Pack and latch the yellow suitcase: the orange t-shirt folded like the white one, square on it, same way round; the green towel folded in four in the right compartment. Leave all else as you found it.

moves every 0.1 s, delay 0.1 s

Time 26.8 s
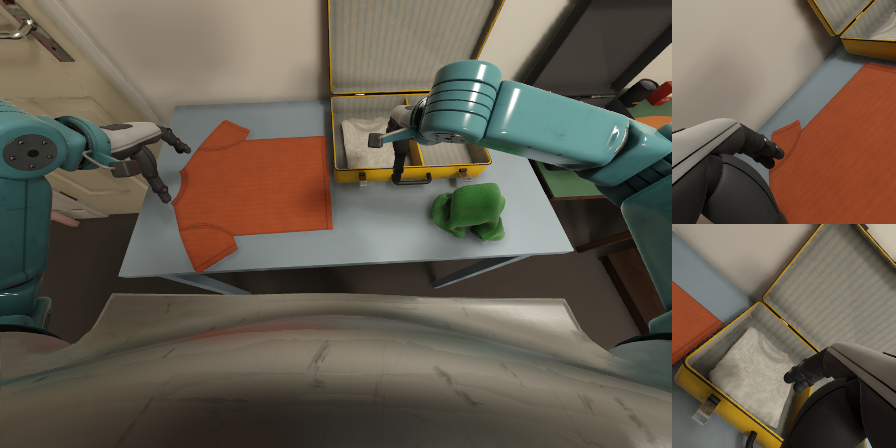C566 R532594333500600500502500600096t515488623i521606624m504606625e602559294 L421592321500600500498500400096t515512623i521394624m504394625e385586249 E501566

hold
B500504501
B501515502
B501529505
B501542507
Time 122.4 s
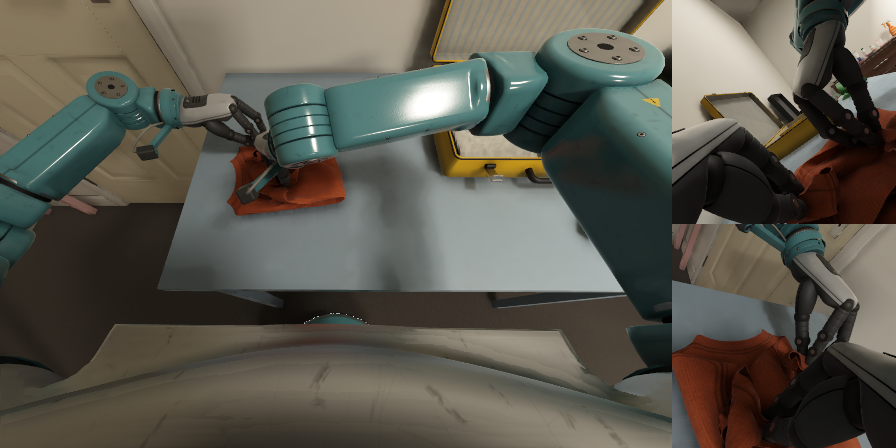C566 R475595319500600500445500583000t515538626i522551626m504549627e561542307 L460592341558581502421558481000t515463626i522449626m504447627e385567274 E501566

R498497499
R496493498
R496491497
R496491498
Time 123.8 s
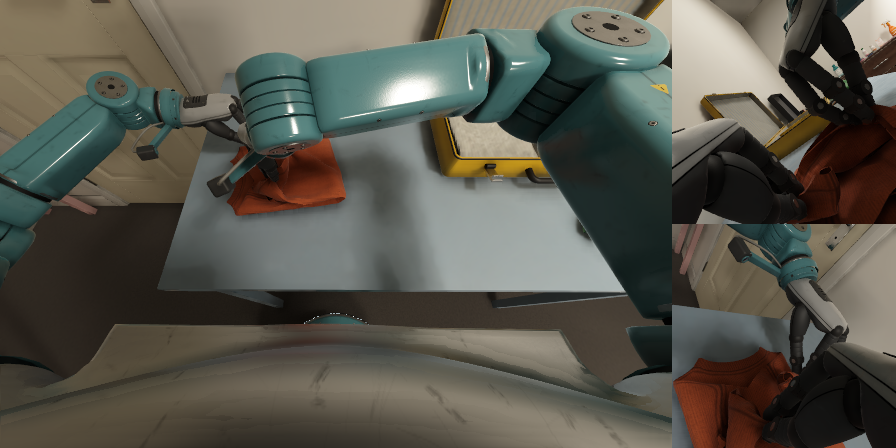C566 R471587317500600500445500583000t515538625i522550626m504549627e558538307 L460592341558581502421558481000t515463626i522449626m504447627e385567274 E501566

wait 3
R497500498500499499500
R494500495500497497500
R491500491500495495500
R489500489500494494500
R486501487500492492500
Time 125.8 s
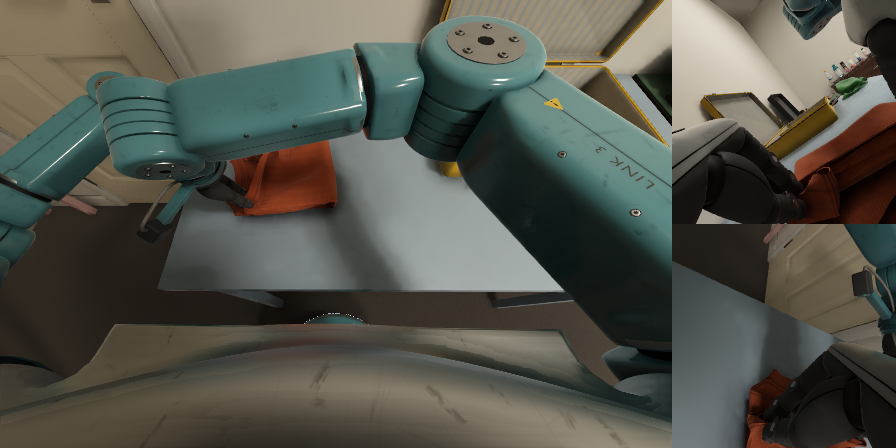C566 R457593305538593501427529562000t514538626i522550625m504549627e530538300 L460592341558581502421558481000t515463626i522449626m504447627e385567274 E501566

hold
hold
R499500500500500501500 L498501500
R497500500500500502500 L496501500
R494501500500500503500 L493501499
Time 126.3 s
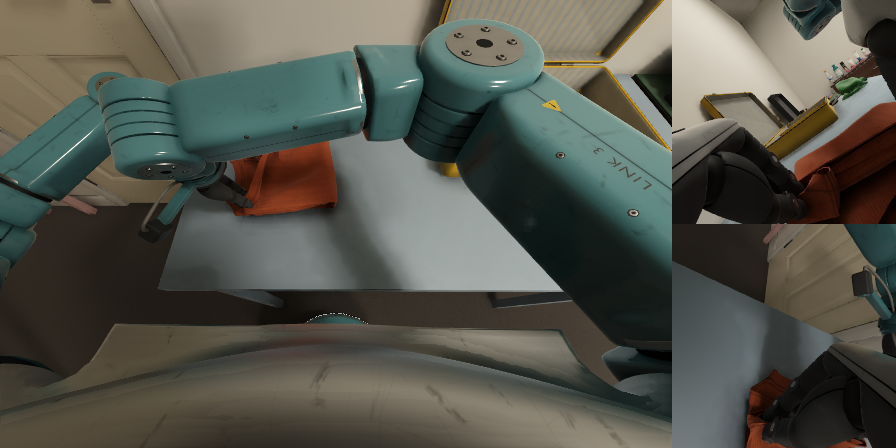C566 R457594305537593501427529562000t514538625i522550625m504549627e530538301 L460593341558581502421558481000t515463626i522449626m504447627e385567274 E501566

R492501499500500504500 L491501499
R490501499500500505500 L489502499
R489501499500500506500 L489502499
R489501500500500506500 L489502499
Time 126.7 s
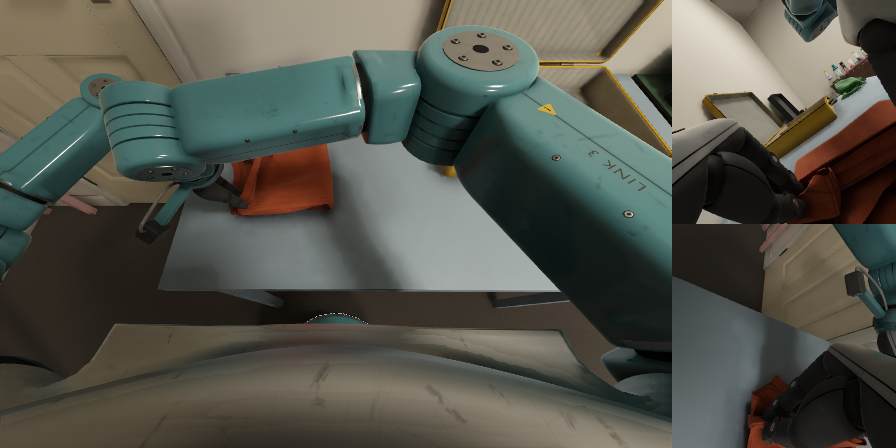C566 R454594305532595501426525562000t514538626i522550625m504549627e529539300 L456593341558581502421558481000t515463626i522449626m504447627e384567273 E501566

R490501499500500505500 L490502499
R493501500500500503500 L492502499
R495501500500500502500 L495501500
L497500500
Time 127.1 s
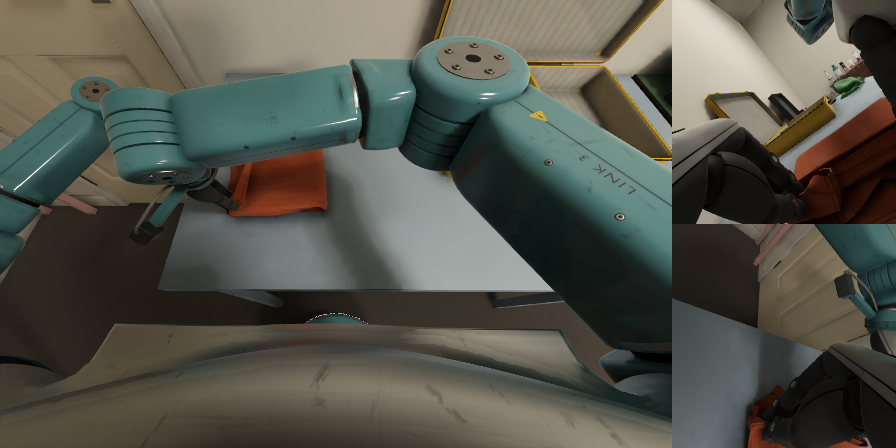C566 R450594305526597501424519562000t514538626i522550625m504549627e529541300 L452594341559581502421558481000t515463626i522449626m504447627e383567271 E501566

R499500500500500501500 L499500500
hold
hold
hold
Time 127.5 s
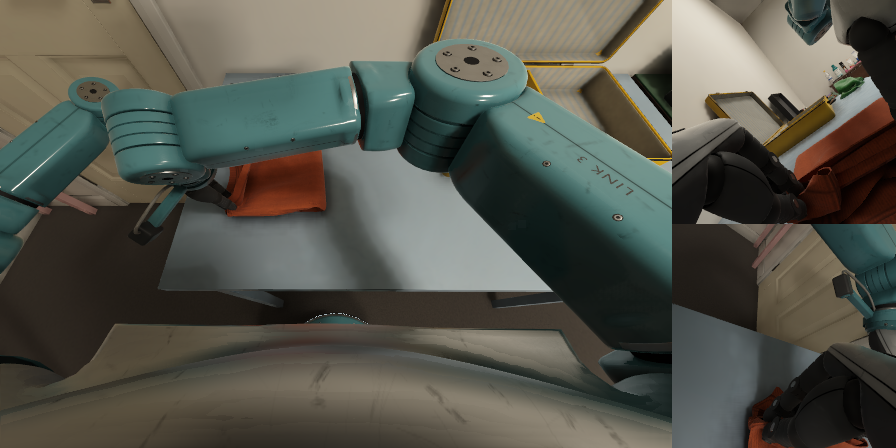C566 R449595305524597501424518562000t514538626i522550625m504549627e529541300 L452594340558581502421558481000t515463626i522449626m504447627e383567271 E501566

hold
Rt502513496i499494498m501497497 Lt501486495i498508497m500504497
Rt501502498i499504500m500506499 Lt501497498i499498500m500496499
Rt501490499i499515500m500514500 Lt500509499i499487501m500486500
Rt501486499i500519500m500516500 Lt500513499i500487499m500485500
Rt501486500i500517499m500512499 Lt500513499i500486499m500488499
Rt500493500i500509499m500508499 Lt500507500i500491499m500495499
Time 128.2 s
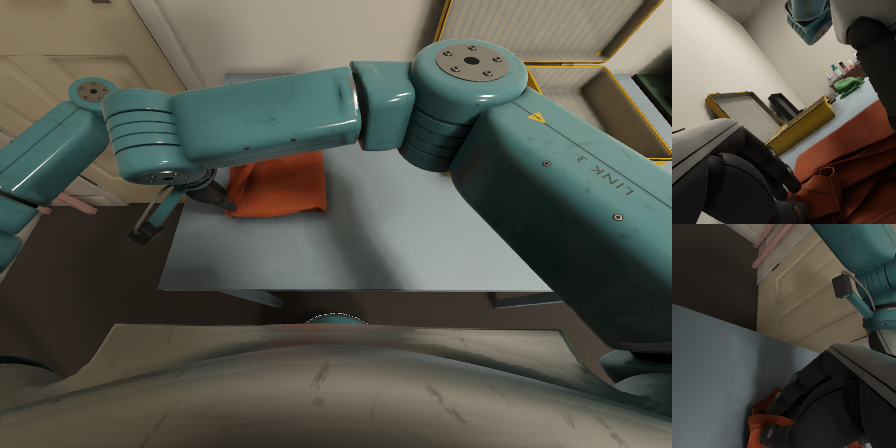C566 R449595305524597501424518562020t515528624i521564626m504563626e529541300 L452594341558581502421558481021t515472624i521437626m504434626e383567271 E501566

Li500495500
hold
hold
hold
Ri500499500
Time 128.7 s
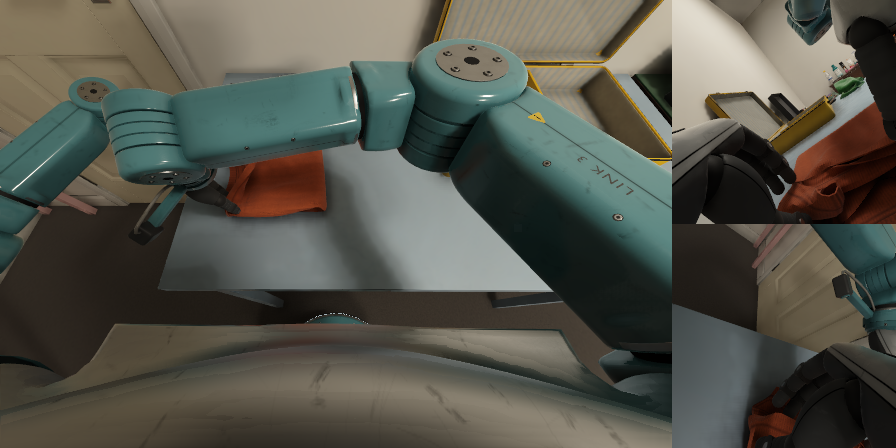C566 R449595305524597501424518562030t515524624i521569625m504569625e529541300 L452594340558581502421558481030t515476625i521431625m504431625e383567271 E501566

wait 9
R497498500 L495498500
R494495499500501500500 L491496499
R495490499500503502500 L492491499500501502500
R500486500501506504500 L497487500501503505500
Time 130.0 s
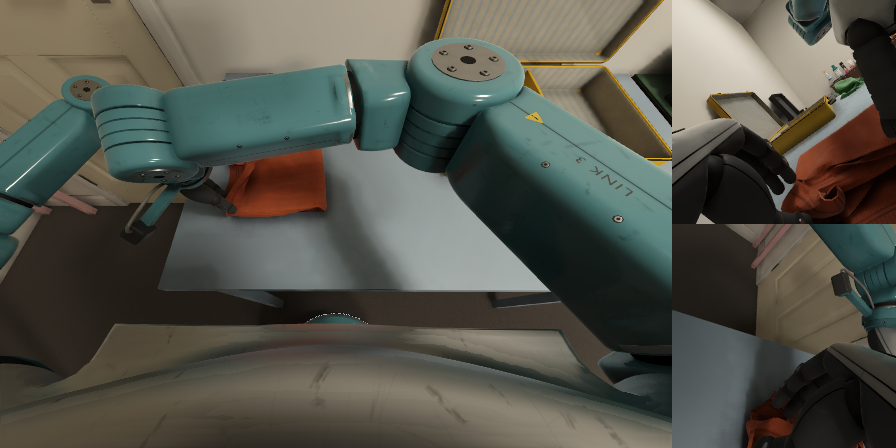C566 R448593304524597501424518563030t515524624i521569625m504569625e528540299 L449593340558581502420557481030t515476625i521431625m504431625e382566271 E501566

R507483502501510507500 L504484502502505508500
R512483503501513508500 L510484503503506511500
R517483504501514509500 L514483503503507513500
R521483504502514510500e525495510 L516483504503507513500
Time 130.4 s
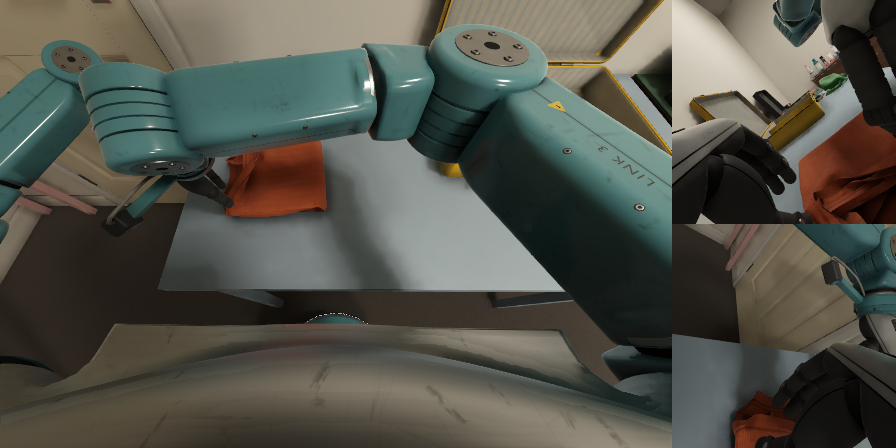C566 R450586305514599499433510574030t515524624i521569625m504569625e531539301 L451587341547588501413547489030t515476625i521431625m504431625e383562274 E501566

R523486504502514510500e526495509 L518486504503506512500e510484521
R522490504501514508500e523492507 L518489504503506512500
R518494503500516505500e513487504 L516493503502506510500
R514498502500517502500e503489501 L513497502501505508500
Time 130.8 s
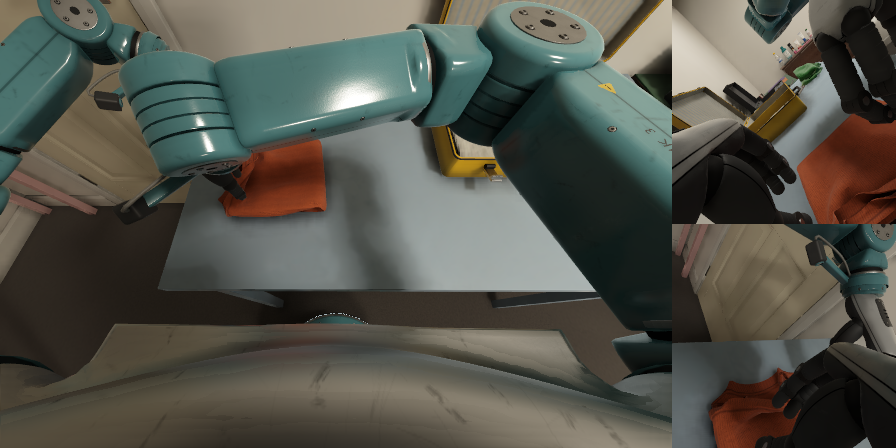C566 R459581307501600500449500586030t515524624i521569625m504569625e542537305 L458581343531595501405531499030t515476625i521431625m504431625e387556283 E501566

R512500501500517500500 L512498502500504506500
R513500501500517499500 L513498502500504506500
R514500501500517499500e497492499 L515499502501504506500
R515500501500517500500e498486499 L515499502501504506500
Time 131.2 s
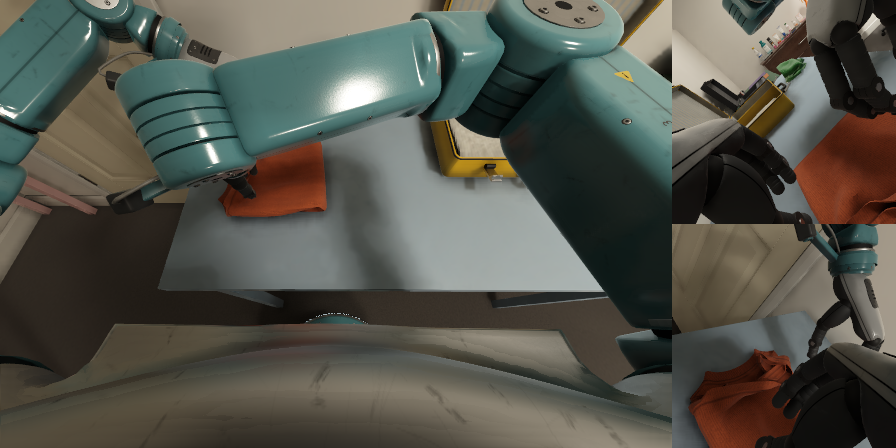C566 R464581307500600500472500596030t515524624i521569625m504569625e542534305 L463581343522598500403522505030t515476625i521431625m504431625e392554289 E501566

R515499501500517500500e499489499 L515499502500504506500
R515499502500517500500e498495499 L516499502500504506500
R515500502500517499500e498493499 L516499502501504506500
R515500501500518499500e498489499 L515500501501504506500
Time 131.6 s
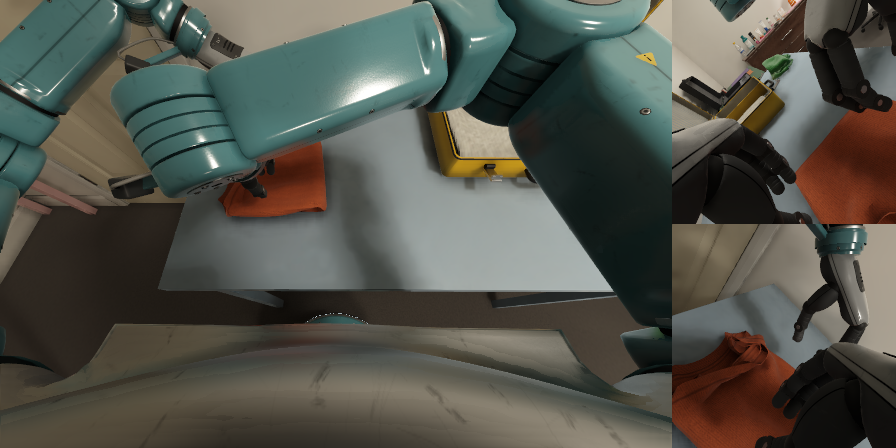C566 R471581308500600500497500600030t515524624i521569625m504569625e542530305 L469581344513599499402513511030t515476625i521431625m504431625e398551294 E501566

R515500501500518500500e499491499 L515499501501504506500
R514499501500517500500e500490499 L515499501500504506500
R514500501500517500500e498488498 L514499501500504506500
R513500501500517499500e497492498 L513500501501504506500
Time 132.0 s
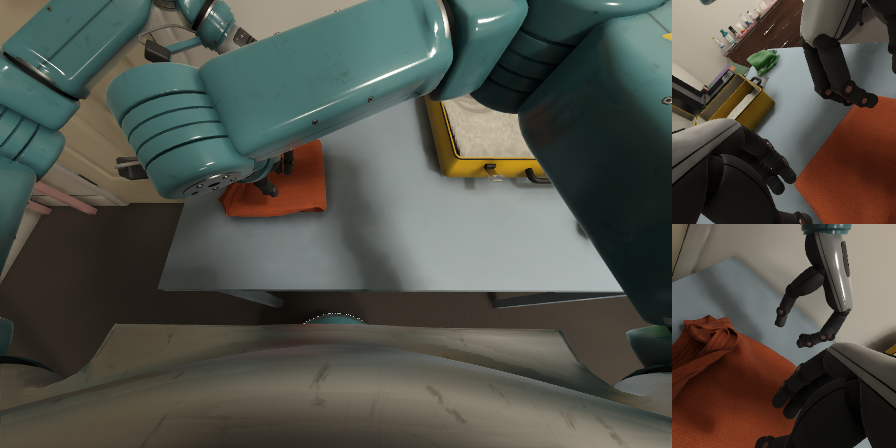C566 R477580308500600500522500598030t515524624i521569625m504569625e541526304 L475580344504600499402504517030t515476625i521431625m504431625e404549299 E501566

R513501501500517499500 L513501502501504504500
R513502501500517500500 L513501501500504501500
R514503501500517500500e500498500 L513503501500503500500
R514504502500517500500e500492499 L513504501500503500500
